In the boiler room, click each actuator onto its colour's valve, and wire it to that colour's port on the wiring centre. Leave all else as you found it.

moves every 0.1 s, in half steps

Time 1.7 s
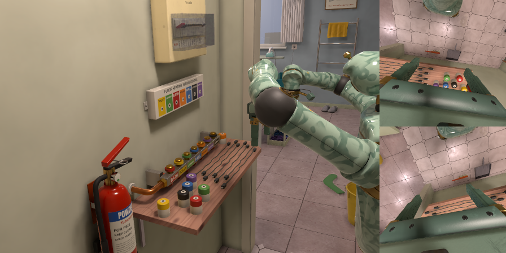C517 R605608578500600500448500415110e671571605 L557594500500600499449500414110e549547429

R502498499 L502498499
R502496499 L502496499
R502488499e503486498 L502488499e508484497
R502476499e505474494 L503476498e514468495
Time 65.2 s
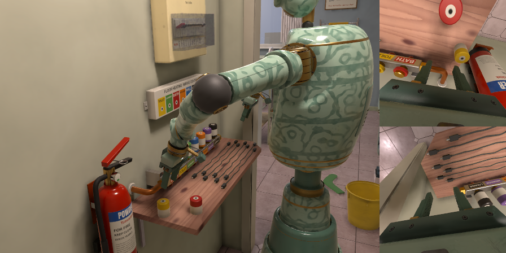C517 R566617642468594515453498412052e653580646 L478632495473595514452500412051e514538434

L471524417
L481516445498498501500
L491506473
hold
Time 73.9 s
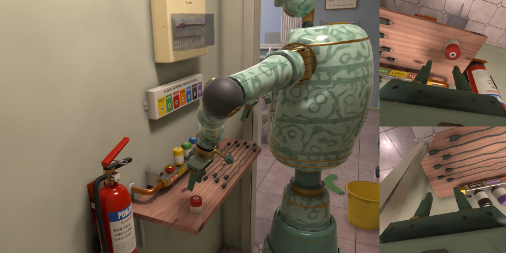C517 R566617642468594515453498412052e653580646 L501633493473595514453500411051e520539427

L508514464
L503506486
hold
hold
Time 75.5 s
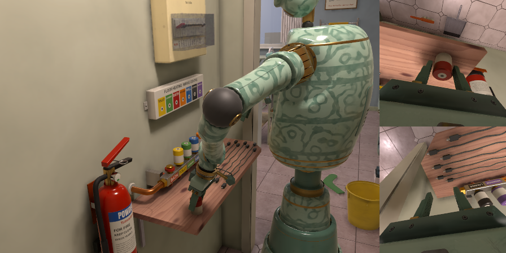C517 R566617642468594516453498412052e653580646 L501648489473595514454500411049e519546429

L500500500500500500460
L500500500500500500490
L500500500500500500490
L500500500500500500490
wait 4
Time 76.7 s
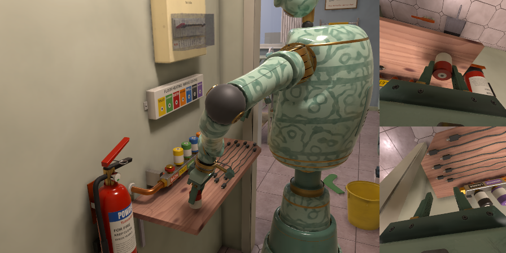C517 R566617642468594516453498412052e653580646 L501642490474595514454500411041e521543427

L456422575
L442438599
L435448611e431492587
L437450612501500502500e434484594
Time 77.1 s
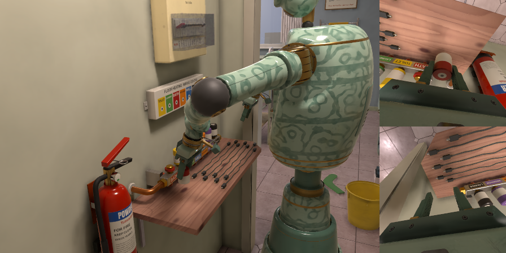C517 R565617642468594516453499412052e653580646 L489626509474596514454500411041e511540438

L439458607
L446472597
L458490575
L474504550
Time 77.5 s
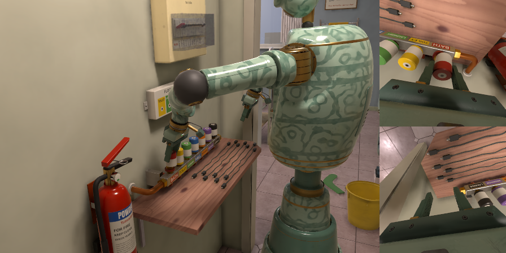C517 R566617642468594516453498412052e653581646 L478621529473595513454499411041e501538456

L488508523
L497504508
L500500500
hold
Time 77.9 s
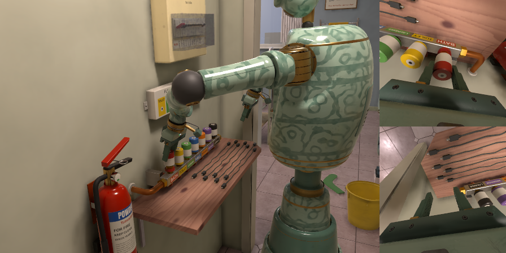C517 R566617642468594516453498412052e653581646 L476622532473595514454500411041e500539459

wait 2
L501502497
L502508499
L500514500
L500516500
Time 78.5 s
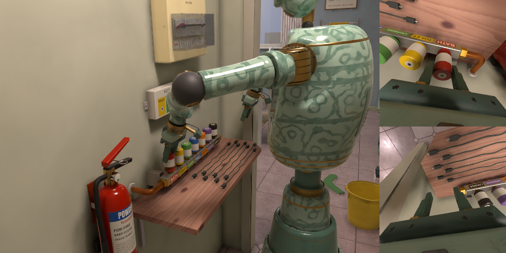C517 R566617642468594516453498412052e653581646 L476623532473595514454500411041e500540460

L502518499
L502520499
L500524500
L500528500
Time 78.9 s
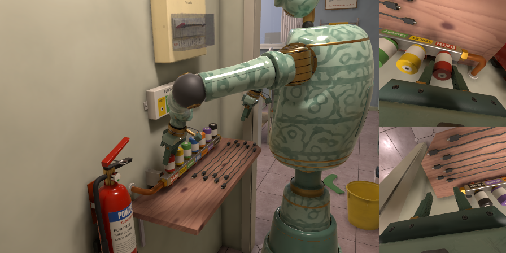C517 R566617642468593516453498412052e653580646 L477626532472595514454500411041e500542460

L499536498
L499538498
L499528498
L499516498
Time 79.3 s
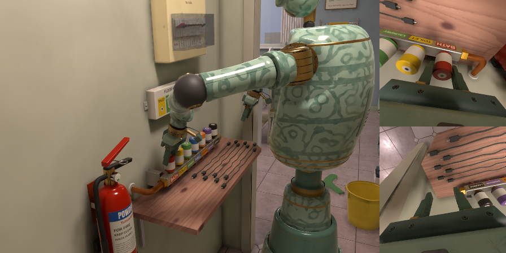C517 R566617642468593516453498412052e653581646 L477626532472595514454500411041e500542460

L499508498
L500500500
L500498500
hold
hold
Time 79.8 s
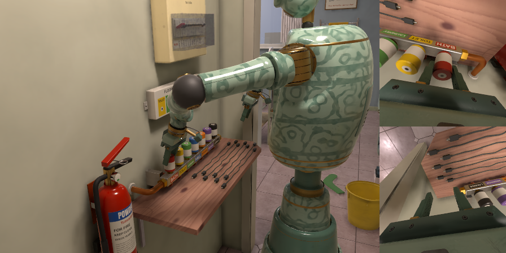C517 R566617642468594516453498412052e653581646 L477626532472595514454500411041e500542460

L500498500499500498511
hold
hold
hold
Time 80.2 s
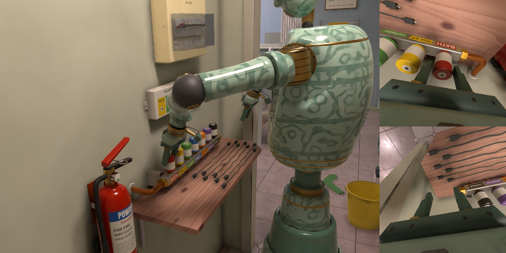C517 R566617642468594516453498412052e653580646 L476626532473595514454500411052e500542460

L502498499
L510486493
L523470488500502500500
R501502497500494496500 L543452484496506502500
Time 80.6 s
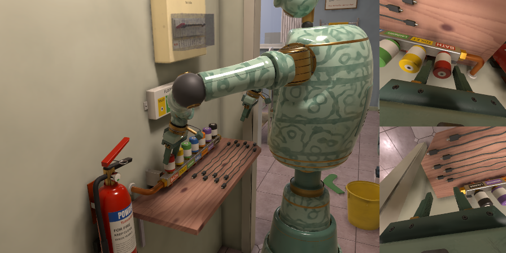C517 R565617642468594515453498412052e653581646 L479623531473595514453500412052e501540458

R500506496502486490496 L558444484491512499496e503462481
R497514493505474482500 L559470494482524495500
R495520489509464475496 L549504512475536491494
R493522488510460472500 L540526522472542490500
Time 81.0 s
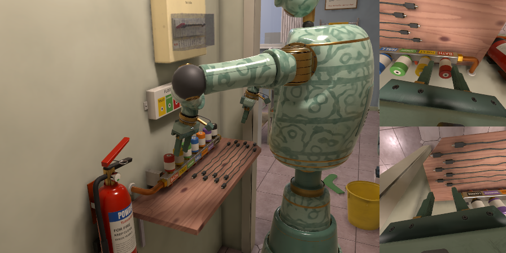C517 R565619641475596514465505407044e647581648 L489616529476597509443494418044e500535460

R493522490509458470496 L536530524470542491497
R495522489509458470500 L538528523469542489500
R495520489509458470497 L540526522469542489497
R493520490510458472500 L538528523472542490500
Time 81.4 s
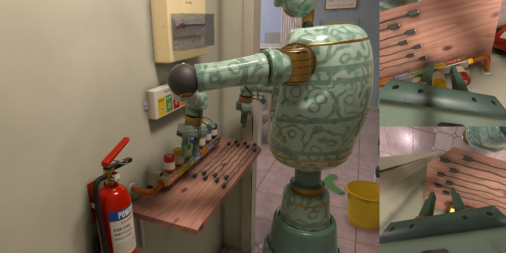C517 R564624639491598516496516401037e636582649 L496622534484599494420484442038e497537475

R493520488510458472496 L536528524472542490496
R493520488511458469500 L535526522472540490500
R493520490511458469497 L535526522470540491497
R492520492509458470500e447490503 L535526522470542491500
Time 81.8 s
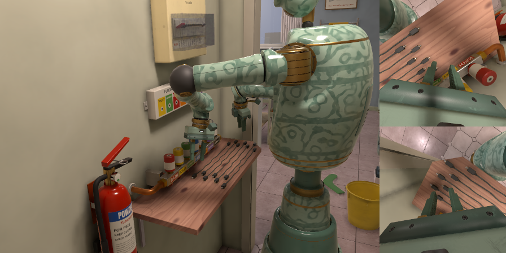C517 R562629636509597525534520408030e625584648 L504629540486596476405481476031e497540492

R492520492510460472496e446480510 L536526524472542490496
R492518492510460472500e442474512 L535526522472542490500
R493518490509458470497e441478506 L534526523472542490497
R492518491509458470500e442478501 L532524523472542490500
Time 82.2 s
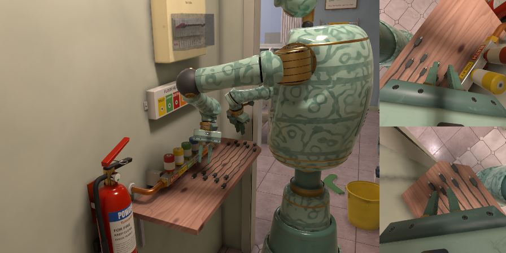C517 R560633634520591536564516424023e613579650 L511634544484591461401486510024e502545508

R491520493509460470500e442480497 L529526522473540492500
R488526497508462473500e446486491 L519532520473538492500
R486532502507466475500e457500481 L505536517477536492500
R485532506505474482500 L494534511482528495500
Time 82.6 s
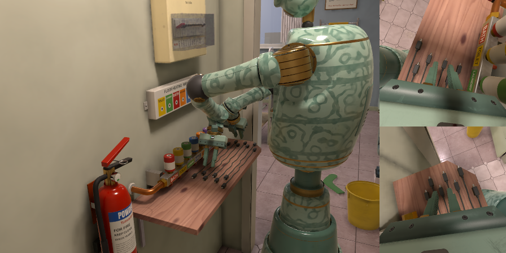C517 R558639634526584547584505446023e602577647 L515641549477583449408498538024e509553521

R487524506504482489497 L492526506488518497500
R494514502502490495497 L494514502
L498504501500502500500
hold
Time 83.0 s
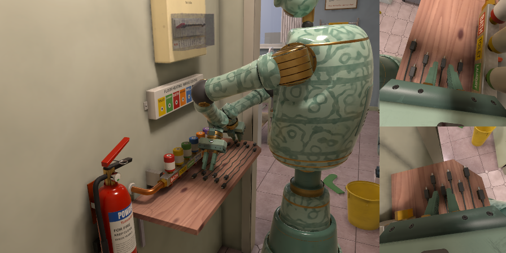C517 R556643635526582551588501453020e600579645 L514644550474580447411502546024e512557523

hold
hold
hold
Le500514489
Le502538473
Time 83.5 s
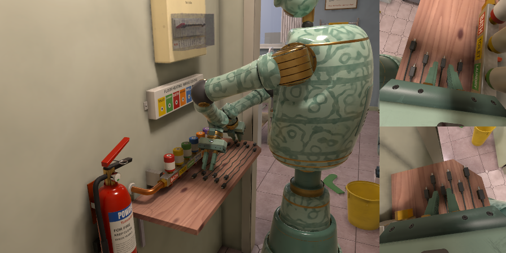C517 R556643635526582551588501453020e601579645 L514644550474581447411501546024e512558523

Le505558461
Le511564460
L499500498e516564462
L499500498e524564466
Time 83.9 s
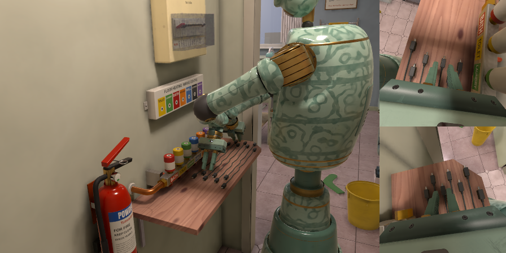C517 R556643635526582551588501453020e601579645 L514644550474581447411502546024e514570515

Le530562469
Le535560474
L499500498e539556479
Le541550484
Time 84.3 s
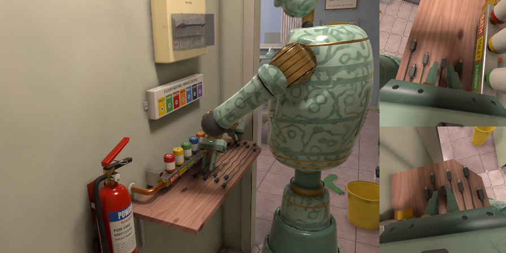C517 R556643635526582551588501453020e601579645 L514644550474581447411502546024e521582509

L499500498e531532491
Le514514496
hold
hold
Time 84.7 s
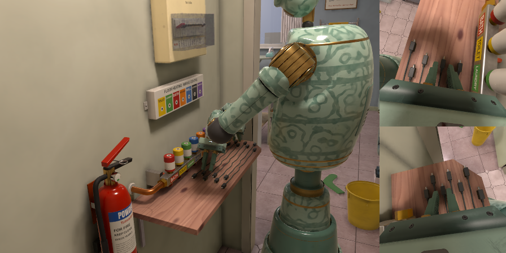C517 R556643635526582551588501453020e601579645 L514644550474581447411501546024e525586508

hold
R505508507 L495508493
R509520511500502500500 L491516489499500503500
R509526511 L492522486e507510491
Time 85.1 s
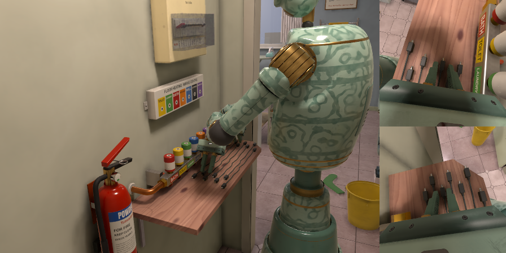C517 R557645636527582551588501452020e602580644 L512647548473580447411501546024e526588507

R506526508 L496524491e504506494
R504524505 L498524494e503504497
R503520503 L498520496e503502501
R501512502 L499510498
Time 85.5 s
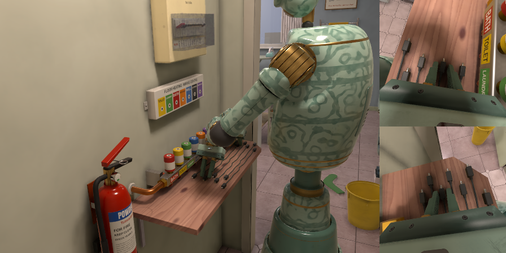C517 R558650637527582551588501452020e603582643 L512651547473580447411501546024e527589507

L500504500
hold
hold
hold
R502498499500500500480 L500498500501502502476
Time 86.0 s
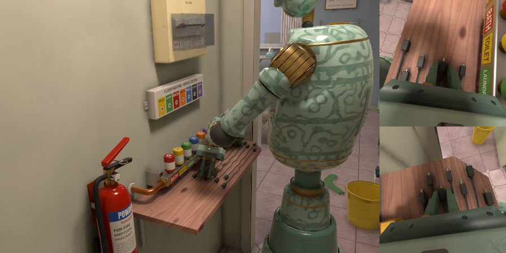C517 R558650637527582551588501452020e603582643 L512651547473580447411500546024e527589507

hold
L502500499500500500500
R500500500
hold
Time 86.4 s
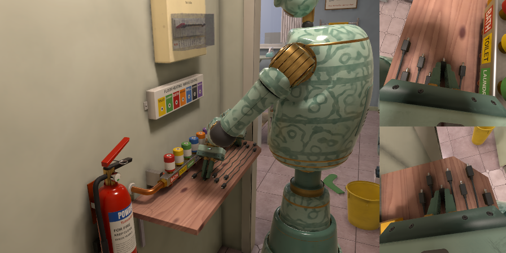C517 R558650637527582551588501452012e603582643 L512651547472580447411500547012e527589507

hold
R505480496 L506480498e481486497
R505460487499502503500 L510460498503504501500e460468493
R490438463490506513500 L507432495508514503500e434440483
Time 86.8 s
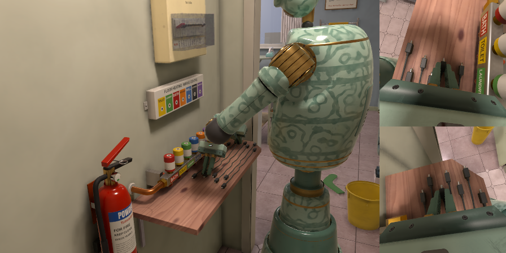C517 R558645635526583550587502452012e604581645 L513646547470581449413498549012e523586506

R472424436482512523500 L502414490512526503500e417416475
R455416415474516531500 L494402485517538504500e414404463
R443416403467520536500 L487402484519544505500e426404455
R437420399466520538500 L482404484520546507500e440410445
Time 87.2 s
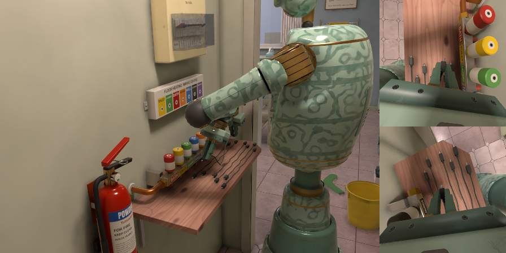C517 R550630620512593534581510442012e600575648 L512629545458585467427489567012e507568498

R432424397465520541500 L479410487520548507500e459436430
R427438396466520543500 L473420488522550506500
R421446397468520542500e473524462 L467426488522550506500
R416454397467520540500e472534451 L464428487523548508500
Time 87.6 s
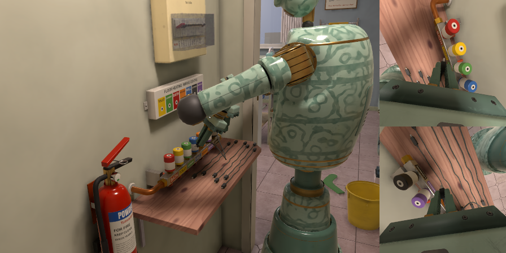C517 R534615597484598509566517427012e594576643 L506611542448586501458474587012e502560480

R414456396465518541500e474538444 L462428488524548509500e511490380
R412458396466518543500 L464428487525550509500
R412458396466520543500 L466428486525550509500
R411458399466520543500 L468426487524550509500
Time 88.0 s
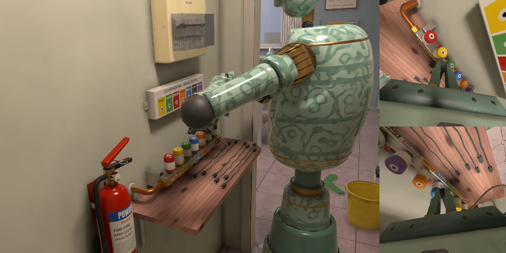C517 R515606576457590490550515415012e588583631 L499596540450580533490457590012e505555455

R409458400466520543500 L469428489524550509500
R407462401467520545500 L467428490524550509500
R406468403469520544500 L464428492524550509500
R408494413469516539500 L456434499523546508500
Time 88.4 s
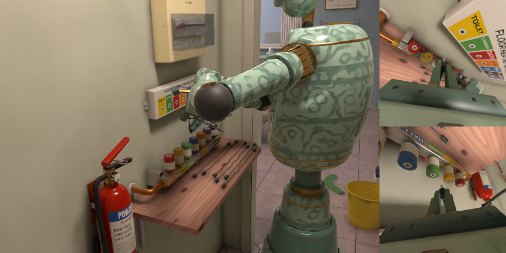C517 R496599556431570479534506406012e583588616 L492582538463570561524444579012e514544434

R415518428473514533500 L447444510520538507500
R437536455482508523500 L447462518513524505500
R465538480492504512500 L456480519
R487526495 L477492512501504502500
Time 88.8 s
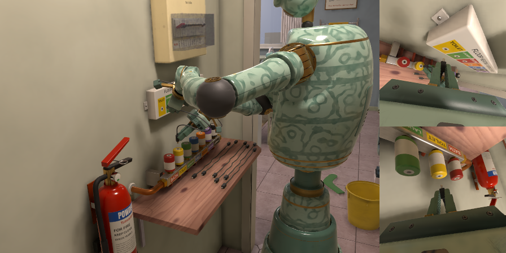C517 R485605548422558476529500404012e582591607 L483576541471564571536438570012e516540432

R497510499
R502502499
R502500499500500500500
R501500502
